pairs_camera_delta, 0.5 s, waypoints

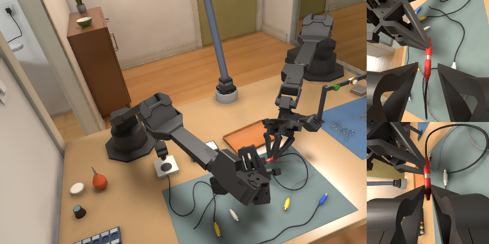R 220 121 758, 39 -15 91, 30 95 3, 10. L 264 97 772, -27 96 -6, -16 2 99, 32. Camera 672, -16 -78 -60

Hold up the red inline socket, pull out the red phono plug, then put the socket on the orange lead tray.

R: position x=+0 y=+0 z=+0 rotation rx=+0.0 ry=+0.0 rz=+0.1 grip=-10 | L: position x=+0 y=+7 z=-1 rotation rx=-0.1 ry=-0.1 rz=+0.0
